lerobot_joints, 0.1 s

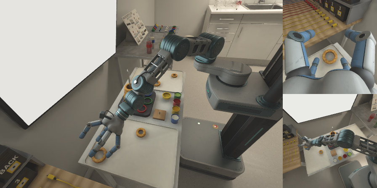R joints 16 -66 69 66 -6 -16 130, 648 528 98, 48 74 -47, 41 -66 -63, 122, tips 0 -70 157, 70 0 157, 0 71 158, -70 0 157. Torso joints 583. Base. Camera 351 716 632, 25 -69 -67, -96 -29 -6
{"j1.pos": 15.8, "j2.pos": -66.3, "j3.pos": 68.7, "j4.pos": 65.9, "j5.pos": -6.0, "j6.pos": -16.4, "j7.pos": 130.3, "grip.pos": 76, "thumb_x.pos": 0.0, "thumb_y.pos": -70.5, "thumb_z.pos": 157.4, "index_x.pos": 70.2, "index_y.pos": 0.0, "index_z.pos": 157.4, "middle_x.pos": 0.0, "middle_y.pos": 70.8, "middle_z.pos": 157.5, "ring_x.pos": -70.0, "ring_y.pos": 0.0, "ring_z.pos": 157.4, "t1.pos": 583.2, "forward.pos": 0.0, "left.pos": 0.0, "turn_left.pos": 0.0}

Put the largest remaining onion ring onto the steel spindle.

{"j1.pos": 14.6, "j2.pos": -65.0, "j3.pos": 69.9, "j4.pos": 64.5, "j5.pos": -6.1, "j6.pos": -16.2, "j7.pos": 130.2, "grip.pos": 76, "thumb_x.pos": 0.0, "thumb_y.pos": -70.3, "thumb_z.pos": 157.4, "index_x.pos": 70.1, "index_y.pos": 0.0, "index_z.pos": 157.5, "middle_x.pos": 0.0, "middle_y.pos": 70.9, "middle_z.pos": 157.6, "ring_x.pos": -69.8, "ring_y.pos": 0.0, "ring_z.pos": 157.4, "t1.pos": 583.2, "forward.pos": 0.1, "left.pos": 0.0, "turn_left.pos": 0.0}
